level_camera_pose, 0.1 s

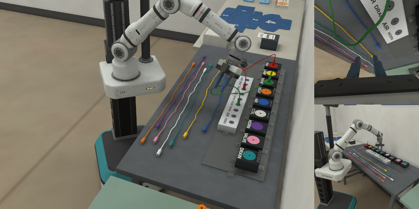R 289 832 1276, -43 85 -31, 61 1 -80, 29. Base. Camera 994, 0 59 81, 100 0 0
R572708569457585469561501420029 B500500500

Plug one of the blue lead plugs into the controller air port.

R567719558458575449578500437029
